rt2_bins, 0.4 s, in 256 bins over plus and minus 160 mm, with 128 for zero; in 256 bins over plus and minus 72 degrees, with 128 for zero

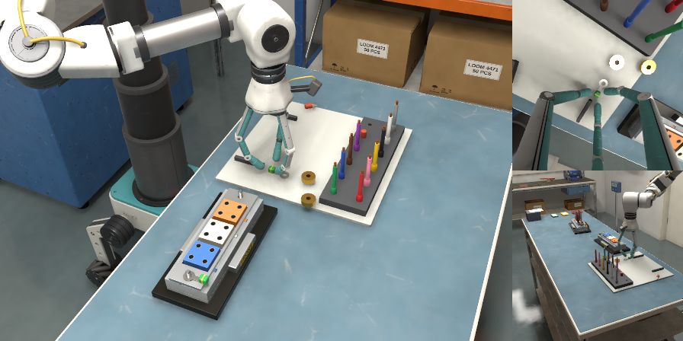R 486 -212 32, 0 0 -100, 3 -100 0, 28, tips 0 -20 199, 18 10 200, -18 11 199. Base. Camera 868 -935 754, -37 64 -67, 89 46 -5

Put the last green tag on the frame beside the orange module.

0 128 128 122 128 128 127 237 128 132 128 125 126 128 131 126 128 128 128 128
